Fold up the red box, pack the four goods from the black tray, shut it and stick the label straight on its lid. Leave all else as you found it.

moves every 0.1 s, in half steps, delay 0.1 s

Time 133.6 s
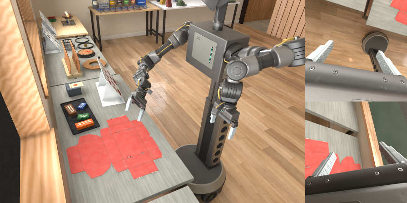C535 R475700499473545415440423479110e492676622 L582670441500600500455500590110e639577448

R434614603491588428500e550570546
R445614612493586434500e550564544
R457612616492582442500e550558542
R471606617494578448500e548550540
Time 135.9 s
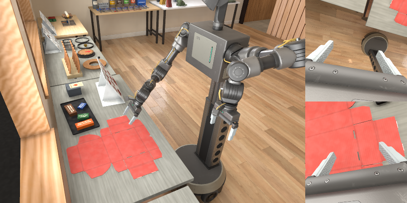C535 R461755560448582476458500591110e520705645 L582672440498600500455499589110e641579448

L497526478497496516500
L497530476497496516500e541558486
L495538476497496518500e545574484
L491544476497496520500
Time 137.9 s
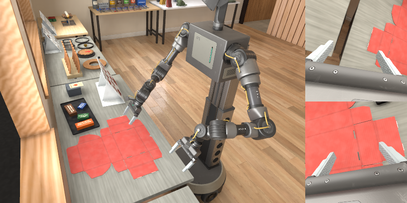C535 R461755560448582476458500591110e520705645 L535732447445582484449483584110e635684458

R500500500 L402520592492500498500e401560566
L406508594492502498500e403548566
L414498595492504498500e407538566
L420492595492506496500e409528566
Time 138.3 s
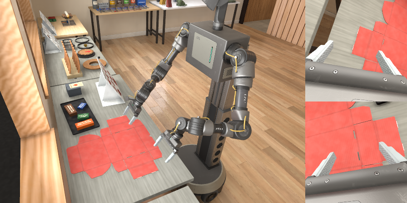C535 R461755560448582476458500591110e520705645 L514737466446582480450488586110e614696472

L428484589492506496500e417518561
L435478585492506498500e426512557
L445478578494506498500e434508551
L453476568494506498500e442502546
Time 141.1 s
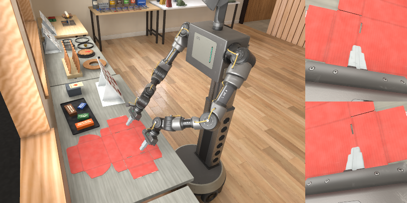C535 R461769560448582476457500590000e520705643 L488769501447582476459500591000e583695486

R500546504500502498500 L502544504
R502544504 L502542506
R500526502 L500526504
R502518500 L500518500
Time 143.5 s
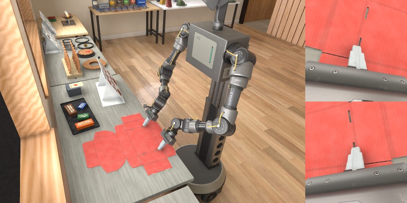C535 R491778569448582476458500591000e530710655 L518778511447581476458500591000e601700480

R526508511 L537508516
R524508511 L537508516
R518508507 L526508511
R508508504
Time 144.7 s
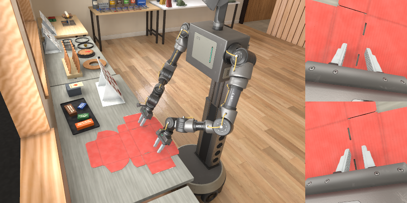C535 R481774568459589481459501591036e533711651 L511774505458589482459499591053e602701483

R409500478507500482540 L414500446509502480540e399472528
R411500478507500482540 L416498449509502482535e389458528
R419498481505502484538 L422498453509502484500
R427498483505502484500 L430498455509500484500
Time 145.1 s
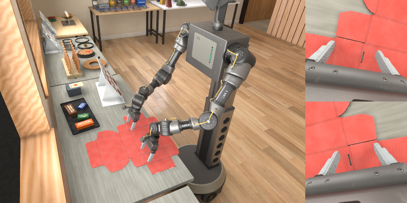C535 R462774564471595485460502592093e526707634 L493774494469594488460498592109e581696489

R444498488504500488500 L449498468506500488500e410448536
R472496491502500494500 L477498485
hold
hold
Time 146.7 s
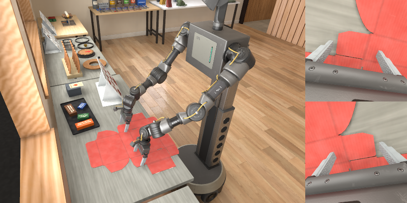C535 R453775562477597487461503592110e516699622 L485775489475597492460497592110e563686495

R498522498494498498500 L498522498506500502500
R502514494 L498514504
R504508488498500500500 L498508510
R509508480 L495508514
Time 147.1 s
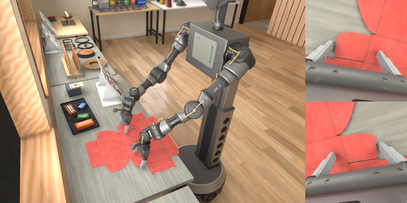C535 R453778562478596485460506592110e515697620 L484778488474596495460494591110e561684498

R511506474 L493508518
R509504480498500498500 L493506516
R504502488502500500500 L495506514
R506498488506498502500
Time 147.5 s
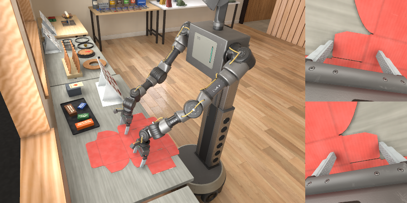C535 R453779560478597486461504592110e515697618 L484779489475597493460496591110e560684499

R506492488512498504500
R507486486516498507500
R507480482518500509500
R507474478514500507500
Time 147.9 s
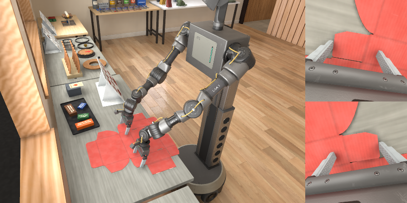C535 R454777559473596498460491591110e515696616 L484779489475597493460496591110e560684499

R509470474508498504500
R513468471504498502500
R513468467
R516470463492498496500
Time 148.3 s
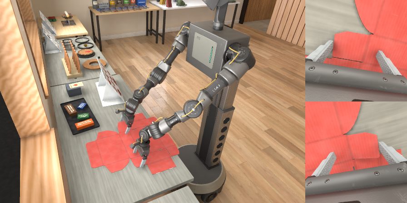C535 R455770556469595506461481590110e515694613 L484779489475597493460496591110e560684499

R516472461482498491480
R516478459474498489500
R518484459471498487460
R518494459471498487460
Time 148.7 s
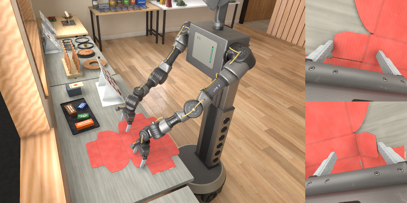C535 R457763551472596500461489592104e516695613 L484779489475597493460496592110e559684499

R515514465472498487460
R505514474476500491470
R505514480480500493500
R507524486482500493500
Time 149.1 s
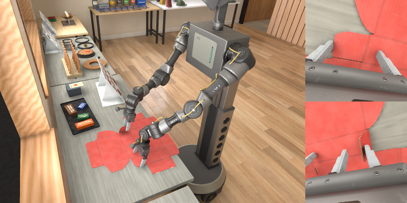C535 R460763544480596482460509591042e520698612 L484779490476597493459496591110e560684499

R504532488482500491500e498500502
R505540486482500491500e494496500
R503540486482500493500
R504538488486500493500
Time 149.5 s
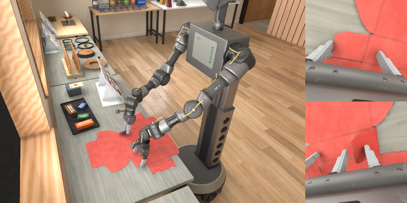C535 R461769542484595471461521590042e520698612 L484779490475597494459496591110e560684499

R502532492490500496500
R500526496494500498500 L494504512
R498522498 L493504514
L493502516502502502500
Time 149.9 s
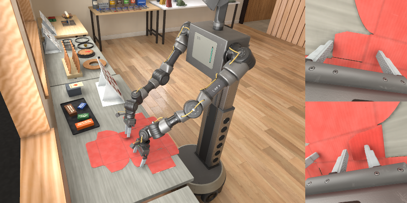C535 R462775540487592464462529588042e519696610 L484779490475597493459496591110e560684500

L493500516498502500500
L491496514494502498500
R502512500 L492492512488502496500
L491486514484502493500
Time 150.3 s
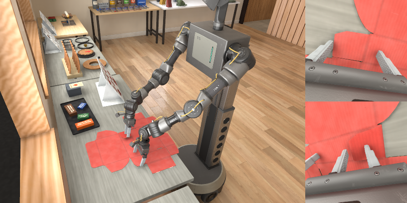C535 R462775540487593465462528588042e519696610 L484778491477597489460501592110e560685500

L489480516482502493500
L489476520486502493500
L487472524490500496500
L485468527494500498500
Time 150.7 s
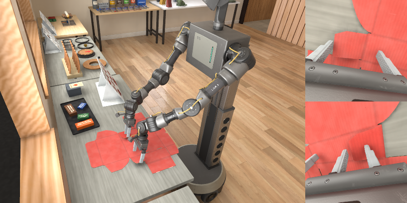C535 R462775540486593465462528588042e519696610 L483775492482596477461514591110e558684503

L485470531
L483472535508502504500
L483474535518502507480
L482478539526502511500
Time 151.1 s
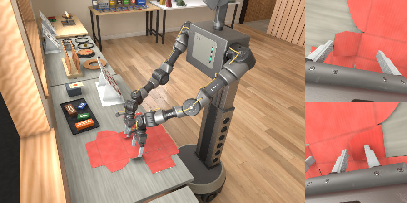C535 R462775540486593465462528588042e519696610 L481767496483595474460518590110e558684503

L480484539529502513460
L482494541529502513460
L485494527524500509460
L489504520518500507470
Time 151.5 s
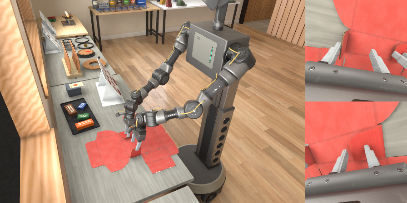C535 R462775540486593465462528588042e519696610 L478763503476597490460499592072e561686501

L491514516516502507500
L493526514516500509500
L494534512518500509500
L494540512518500507500
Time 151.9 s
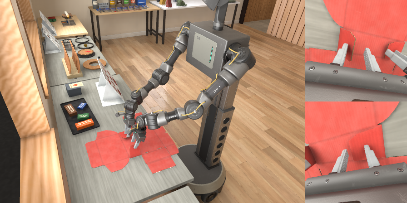C535 R462775540487593464462528588042e519696610 L476766507470595503461485591042e561687502

L491540514518500507500
L492538512514500507500
L496534508510500504500
L496528502506500502500
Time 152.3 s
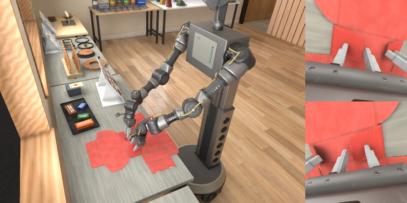C535 R462775540487593465462528588042e519696610 L475773510466593514462473588042e559686504

L496522500e473474517
L498512498e482482509
hold
hold
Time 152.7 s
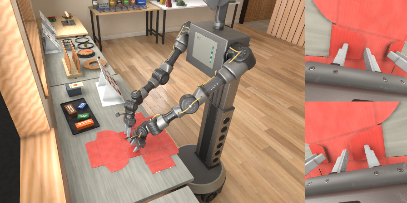C535 R462775540486592464462528588042e519695610 L475776510465593515462471588041e555682507

R502492496504500500500 L498488498496500498500
R502468498510500502500 L498466498490500496500
R496442508518500507500 L504442490482500493500
R491428526524500509500 L513428479476500491500
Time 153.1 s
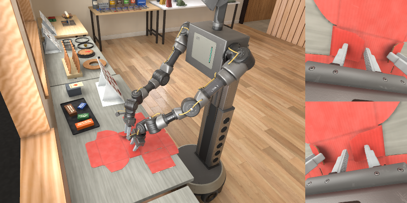C535 R462771540485594469461523589042e520697611 L475771510468594510461477589042e558684504

R484432545524500509500 L522432459476502491500
R478446557522500509500 L524444445478502491500
R480470541514500507500 L516470457486500493500
R491490516506500502500 L505490482
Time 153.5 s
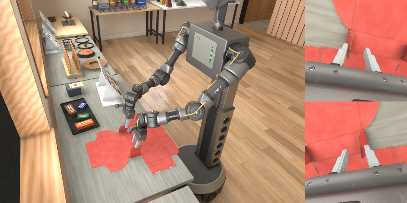C535 R458759549478596484460507592042e520699615 L479758501473596495461494592042e562686497

hold
hold
hold
hold
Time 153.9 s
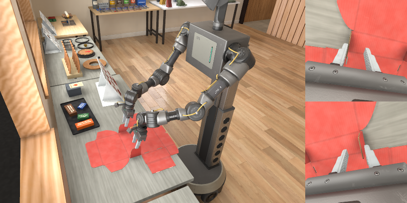C535 R458758550478596485460505592042e520699616 L479758500474596495460495592042e563686497

hold
R500498500
hold
hold
hold
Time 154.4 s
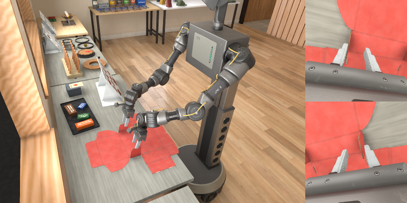C535 R458758550478596485460505592042e520699616 L479758500474596495460495592042e563686497

R516490507 L533492515498502504460
R530484511500500500540 L569488529498506508460
R540490510502500498540 L591498534495510514460e607568474
R544498502504500498540 L595510534495514518460e615558467
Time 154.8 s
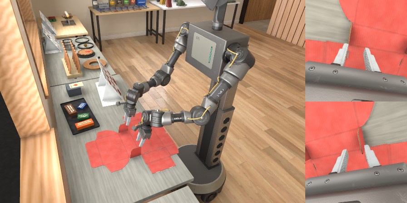C535 R461756551478596485460505592042e523701618 L488757504470595494463494593032e570692495

R544510498506500496540 L595522538495516520500e624548463
R540516496506500496540 L591524538495516520500e624532457
R540518494506500496533 L588522540495516522500e618514451
R542516494504500496500 L592522542495516522500e610500446
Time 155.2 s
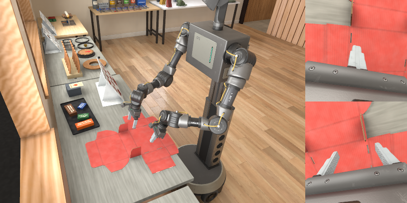C535 R470758551481597489460503592099e527704618 L506760511456590494474494596000e595702488

R544516494504498496500 L592520542495516522500e598490448
R544518496506498496500 L594520540495516522500e586486455
R538522494504500496500 L592520540495514522500e577488469
R532526493502502496500 L591522538495514522500
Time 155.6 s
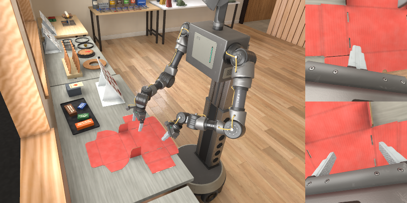C535 R479761549483598492460500592110e531705618 L526764520443582496486495599000e615700477

R530532493502500496500 L591526536493516522500
R528536493502500496500 L587532534493516522500
R526536493502500496500 L579544531493514522500
R524534493502500496500 L571554527493514520500
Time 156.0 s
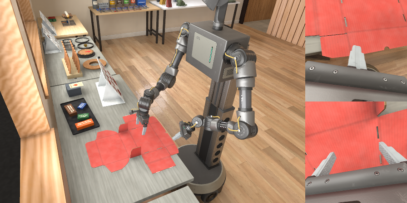C535 R485767548485599494460500592110e533706617 L542769526433574500496497600000e630701477

R516522495 L543538518495508514500
L516514507
hold
hold
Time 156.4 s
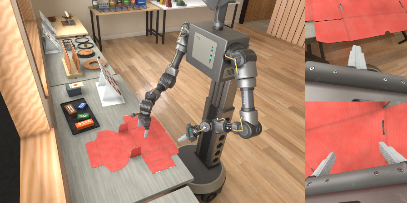C535 R488772547487599495460500592110e534706616 L552776530426567502502500600000e638703482

hold
R496518504 L482514505
R492536508498498500500 L466528509
R492536508 L462532508
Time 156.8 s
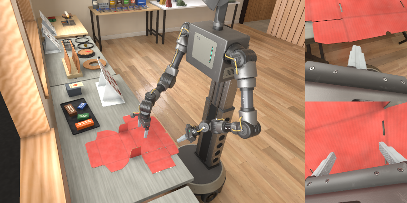C535 R488774547487599495460500592110e533706616 L549778530426567502502500600000e637704483

R496522502 L468528505e467510513
R500512500 L472524503
R502510500 L476522499
R502514500 L486514499
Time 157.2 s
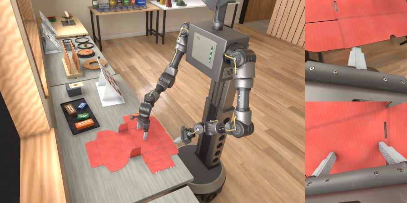C535 R487779548487599494459500591110e532705616 L542784531426567502502500600000e630706487

R502518500 L494502500
R502520500 L496488500
L496478498
L492474496
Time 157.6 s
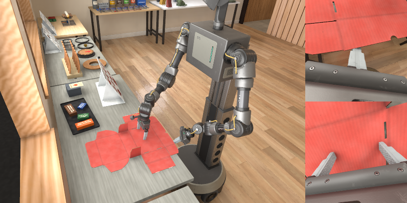C535 R487779548487599494459500591110e532705615 L542783532426567502502500600000e628707487

L488474496
L484470495
L478466495
L472466493
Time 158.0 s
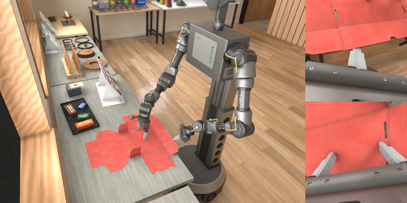C535 R487779548487599494460500592110e532705615 L540778531426567502502500600000e629706485

L466466491
L463468482
L461468474e477484473
L459474474
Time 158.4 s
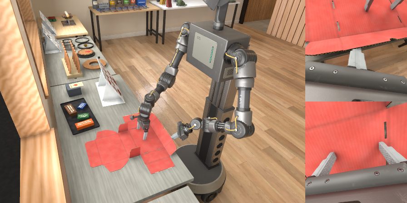C535 R487779548486599494460500592110e532705615 L536772529426567502502500600000e627704482

L455478474
R504520504 L453486478
L449494478
L449502478
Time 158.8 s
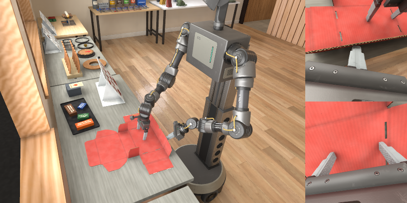C535 R487779547486599494461500592110e532705615 L528767524426567502502500600000e622701478

L451508480
L451508480
L453508484
L455506486e466498503
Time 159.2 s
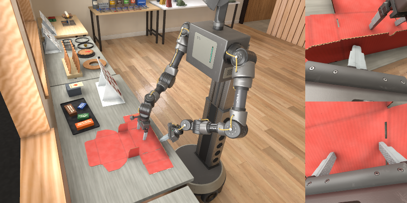C535 R487779547486599494461500592110e532705615 L519768521426567502503500600000e617701477

L464502489
L500476492
L536444493
L560430494
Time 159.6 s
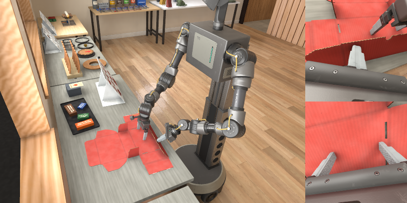C535 R487779547486599494461500592110e532705615 L515767519426567502503500600000e613700476

R504516506500500498500 L560432496500498500540
R504498504496508498500 L542458496508486500540e537490485
R504478504492520498500 L520484495516474499540
R498456500488528500500 L512498494520468499534
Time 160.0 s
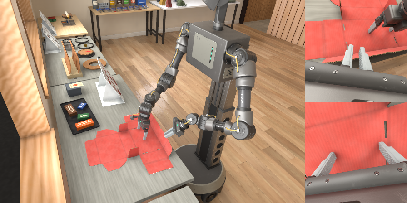C535 R487778548487599493464501593110e532705616 L527754518426567500496496600023e623696470

R500446500488530500500 L512500494520468499500
R500446500488532502500 L514500495520468499500
R502448498490530502500 L512500494520468499500
R498448498490530502500 L512502494520468499500
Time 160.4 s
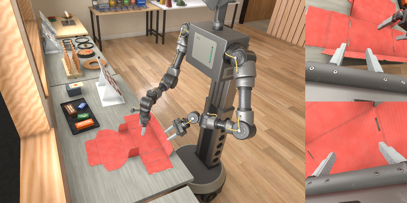C535 R487767548484598488485510598110e537708619 L529754517428569493473482595050e626699474

R498450500490530500500 L510500492520468499500
R502458508488530502500 L512500494522468499500
R509468516488528502460 L512500496520468499500e507512518
R517482529490528502460 L512500494520466499500
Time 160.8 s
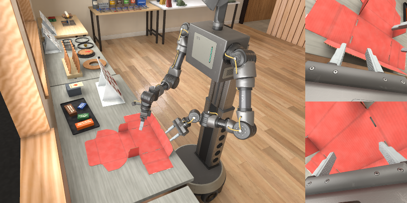C535 R487757548480597484507518598110e540710621 L532754516431571487452468582050e630701478

R518492539490530502460 L512500494520466499500
R520498545490530500460 L512502494520468497500
R522500547490530500470 L512500496520468497500
R524500545490528502500 L512500494520468499500
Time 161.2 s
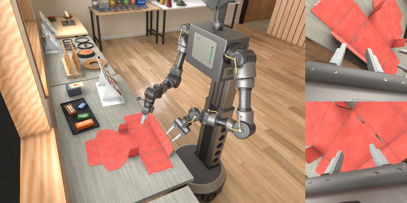C535 R490755555477595481525524594066e545713630 L534754515435574483436459565050e631704483

R522500545490528502500 L512500494520468499500
R522498545490528502500 L512502494520468499500e503508516
R522498547490530502500 L512500494520468499500
R522500547488530502500 L512500494520468499500
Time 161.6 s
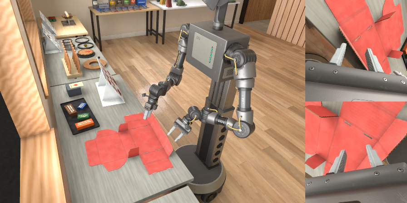C535 R496755566471593479545532583050e549716642 L537754513441578479422451539050e633706487

R520500547488530500500 L512502496520468499500
R522498545490528500500 L512502496520468499500
R522498545490528502500 L512500496520468499500
R520498545490530502500 L512500494520468497500
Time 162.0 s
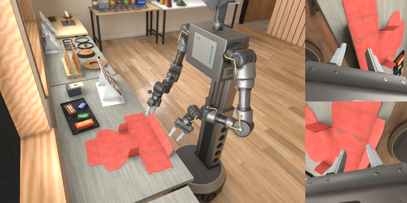C535 R501754575466592479562539569050e548715656 L540754513447582478415448512050e634709492

R520498547490530502500 L512502494520468497500e505508520
R522498545490530500500 L512502496522468499500e509508522
R522498545488528500500 L512500496520468499500e511510526
R524498543488528500500 L514500495520468499500e511510532
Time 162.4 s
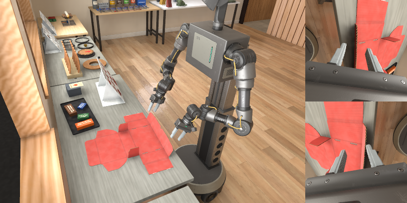C535 R505754585461590479574544550050e535709670 L542754512453586479415450485050e636710497

R522498543490526500500 L512502496518470499500
R513500531496518500500 L508502496512480498500
R506500512
hold
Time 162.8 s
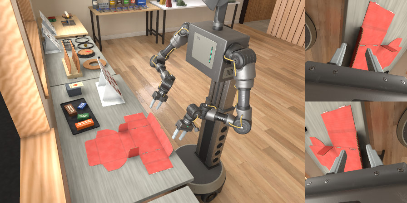C535 R508754593457588481581547535050e515697675 L544754511457588481419453465050e638712503

hold
hold
hold
hold
